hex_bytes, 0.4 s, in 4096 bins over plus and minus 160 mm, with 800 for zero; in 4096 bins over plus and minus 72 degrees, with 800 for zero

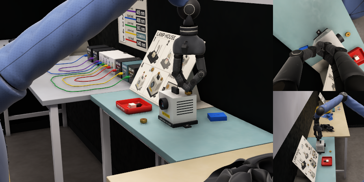R 172 384 1536, 1 100 0, -93 1 36, 0, tips 0 -4 175, 15 4 177, -15 5 177. Base. Camera 525, -1 25 97, 100 3 0

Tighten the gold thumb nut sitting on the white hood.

81A808802804800C66FFF80080F7FE800800800800800800800800800
